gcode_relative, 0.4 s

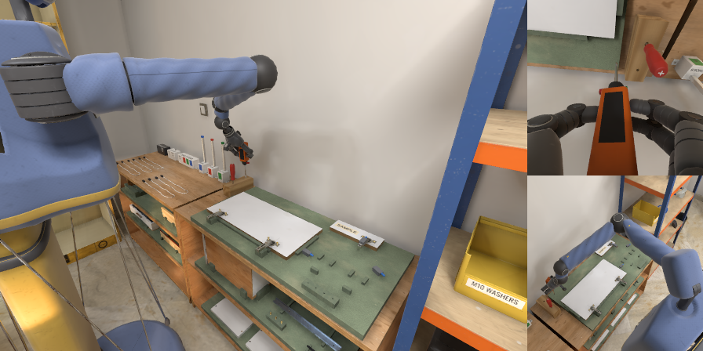R 829 216 256, 55 14 -83, -24 97 0, 36, tips 0 -29 158, 15 28 161, -15 31 161. Base. Camera 133 -1008 751, 51 76 -40, 83 -56 -1

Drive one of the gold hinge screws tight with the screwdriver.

G91 G1 X-76.3 Y-45.8 Z-3.3 A-0.4 B0.2 C3.5 S21.4
